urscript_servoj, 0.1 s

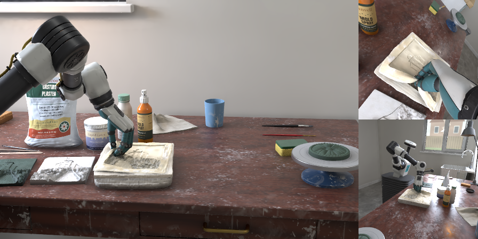R joints 0 135 113 100 -62 115, 513 -451 60, -3 25 -97, 14 -96 -26, 0, tips 12 45 124, 17 59 125, 4 57 125, -13 53 122, -28 55 110. Torso joints 102. Camera -953 -826 601, 95 12 -29, 12 -99 -1
servoj([-0.0066, 2.3487, 1.9763, 1.7484, -1.0826, 2.0055])
rq_move(255)
set_thumb([0.012, 0.045, 0.124])
set_index([0.017, 0.059, 0.125])
set_middle([0.004, 0.057, 0.125])
set_ring([-0.013, 0.053, 0.122])
set_little([-0.028, 0.055, 0.110])
set_torso([0.102])

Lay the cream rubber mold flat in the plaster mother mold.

servoj([-0.0062, 2.3481, 1.9759, 1.7490, -1.0823, 2.0045])
rq_move(167)
set_thumb([0.015, 0.021, 0.125])
set_index([0.020, 0.076, 0.125])
set_middle([0.004, 0.073, 0.125])
set_ring([-0.013, 0.075, 0.122])
set_little([-0.028, 0.076, 0.109])
